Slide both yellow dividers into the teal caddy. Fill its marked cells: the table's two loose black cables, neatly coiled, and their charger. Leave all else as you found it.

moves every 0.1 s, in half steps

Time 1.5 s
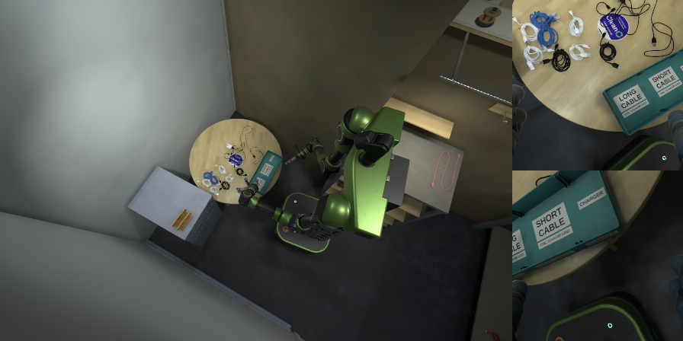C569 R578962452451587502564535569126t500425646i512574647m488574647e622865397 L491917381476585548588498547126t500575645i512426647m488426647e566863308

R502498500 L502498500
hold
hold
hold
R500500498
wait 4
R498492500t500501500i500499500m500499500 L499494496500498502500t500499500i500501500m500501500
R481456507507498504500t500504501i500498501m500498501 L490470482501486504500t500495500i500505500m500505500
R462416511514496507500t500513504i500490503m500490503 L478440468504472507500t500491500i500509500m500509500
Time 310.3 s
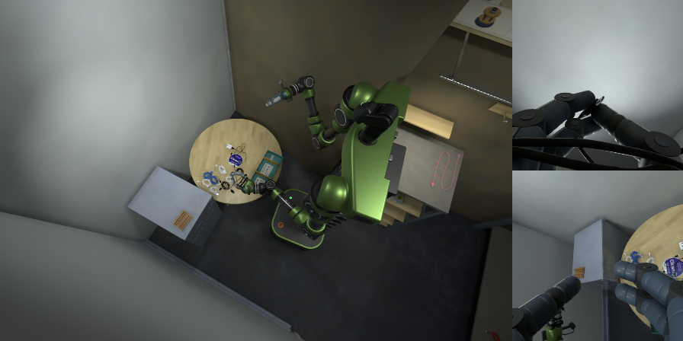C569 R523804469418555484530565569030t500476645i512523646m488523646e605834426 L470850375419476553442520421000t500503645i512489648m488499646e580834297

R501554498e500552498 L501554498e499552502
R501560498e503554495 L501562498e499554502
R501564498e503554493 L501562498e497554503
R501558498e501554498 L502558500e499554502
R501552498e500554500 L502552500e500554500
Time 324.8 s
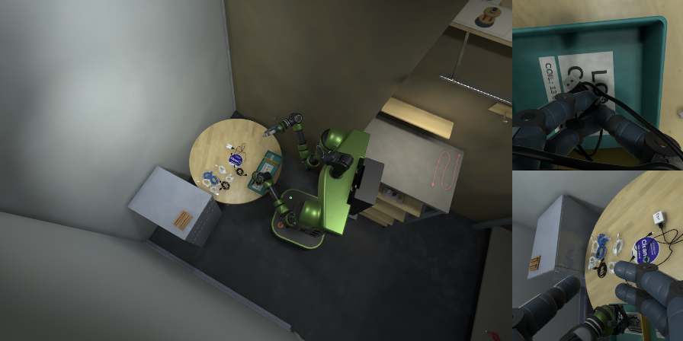C569 R523893469418555484530566569030t500476645i512523646m488523646e605924426 L509987412500600500422500562000t500503645i512489648m488499646e562924325

hold
Lt500496498i500505498
Lt500490498i500509499m500501501
Lt500475495i500507503m500499504
Lt500464490i500502506m500493508
Lt500460483i500503504m500495507
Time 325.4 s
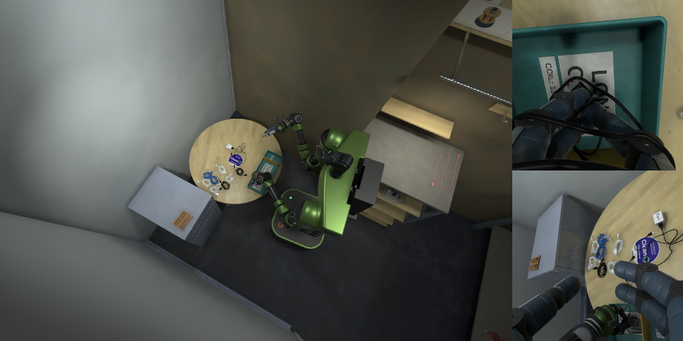C569 R523893469418555484530566569030t500476645i512523646m488523646e605924426 L509987412500600500422500562000t500494648i512481655m488491652e562924325

Lt500467482i500509501m500500503
Lt500475484i500517498m500503500
Lt500478485i500520498m500503500
Lt500476483i500523497
Lt500474481i500525497
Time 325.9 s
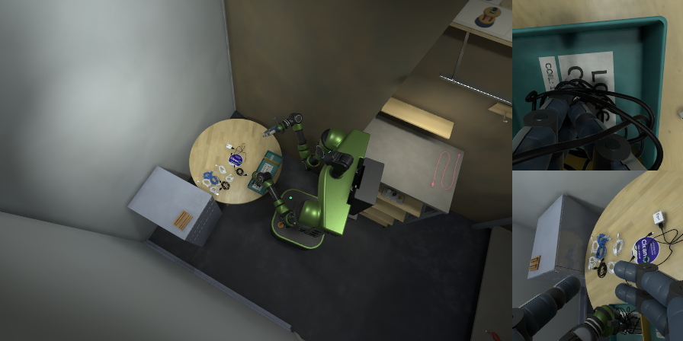C569 R523893469418555484530566569030t500476645i512523646m488523646e605924426 L509987412500600500422500562000t500482645i512470658m488480657e562924325

Lt500473480i500527496
Lt500471477i500529496m500507499
Lt500470476i500535494
Lt500469473i500538493
Lt500468472i500541492
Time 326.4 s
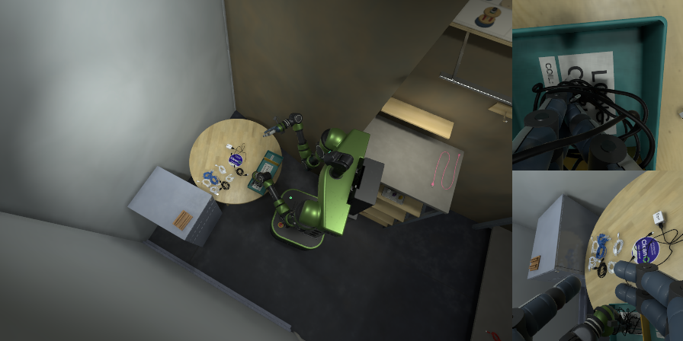C569 R523893469418555484530566569030t500476645i512523646m488523646e605924426 L509987412500600500422500562000t500477643i512467658m488476658e562924325

Lt500468471i500545491
Lt500469471i500547489
Lt500469471i500551488m500510499
L501492498t500469470i500553486
L501456498i500556485
L501428498t500468469i500558483
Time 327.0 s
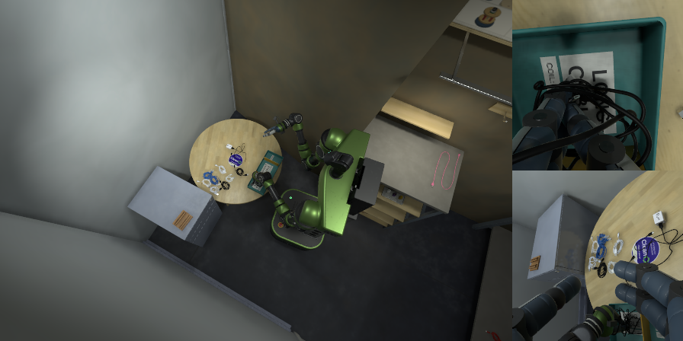C569 R523893469418555484530566569030t500476645i512523646m488523646e605924426 L509987412500600500422500562000t500475642i512466658m488475658e562924324

L500466500t500468468i500560481
L501532498498500500500i500562480
L501560498t500467467i500563479
Lt500466466
L500512500t500466465i500563478
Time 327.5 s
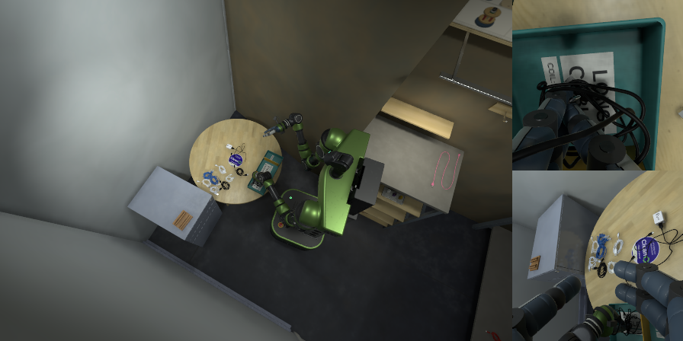C569 R523893469418555484530566569030t500476645i512523646m488523646e605924426 L509987412500600499422500562000t500476642i512467658m488475658e562924325

hold
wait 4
L500498500
hold
hold
hold
